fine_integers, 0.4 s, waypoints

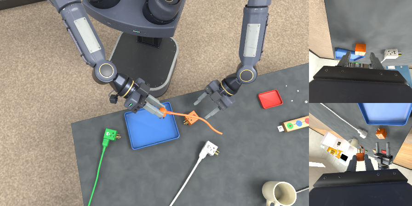R 557 299 195, 16 88 -45, -87 -9 -49, 23. L 464 451 58, 57 -42 -71, 59 81 -1, 60. Camera 750 348 936, -27 -10 -96, -31 95 -1
55693,29881,19488,-17307,11455,5083,2315,46376,45066,5756,7312,22658,-3105,5971

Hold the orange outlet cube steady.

53020,33752,20234,-15289,15730,7997,0,46368,45064,5768,7312,22658,-3106,5971
